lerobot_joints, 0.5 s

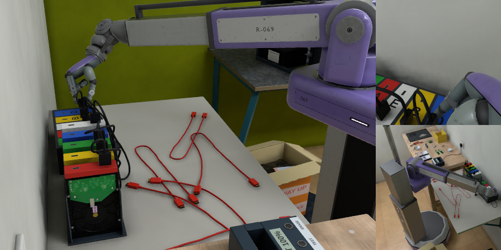R joints 66 80 258 48 -81 -48, 482 -579 119, 14 52 -84, 97 -26 -1, 2, tips 16 31 122, 15 65 123, 7 32 69, -7 29 63, -17 31 56. Torso joints 705. Base. Camera 912 569 604, -52 -74 -43, -82 57 2
{"j1.pos": 66.2, "j2.pos": 80.3, "j3.pos": 258.1, "j4.pos": 48.2, "j5.pos": -81.1, "j6.pos": -48.0, "grip.pos": 3, "thumb_x.pos": 15.9, "thumb_y.pos": 31.3, "thumb_z.pos": 122.4, "index_x.pos": 15.3, "index_y.pos": 65.3, "index_z.pos": 122.6, "middle_x.pos": 7.1, "middle_y.pos": 32.1, "middle_z.pos": 69.2, "ring_x.pos": -7.5, "ring_y.pos": 28.8, "ring_z.pos": 63.4, "little_x.pos": -16.9, "little_y.pos": 31.4, "little_z.pos": 56.2, "t1.pos": 704.7, "forward.pos": 0.0, "left.pos": 0.0, "turn_left.pos": 0.0}

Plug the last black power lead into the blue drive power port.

{"j1.pos": 69.3, "j2.pos": 79.9, "j3.pos": 223.1, "j4.pos": 48.0, "j5.pos": -83.0, "j6.pos": -50.4, "grip.pos": 0, "thumb_x.pos": 16.8, "thumb_y.pos": 43.4, "thumb_z.pos": 118.9, "index_x.pos": 16.8, "index_y.pos": 54.8, "index_z.pos": 120.5, "middle_x.pos": 7.1, "middle_y.pos": 32.1, "middle_z.pos": 69.1, "ring_x.pos": -7.8, "ring_y.pos": 28.9, "ring_z.pos": 62.8, "little_x.pos": -16.8, "little_y.pos": 31.5, "little_z.pos": 57.3, "t1.pos": 704.7, "forward.pos": -0.1, "left.pos": 0.1, "turn_left.pos": 0.0}
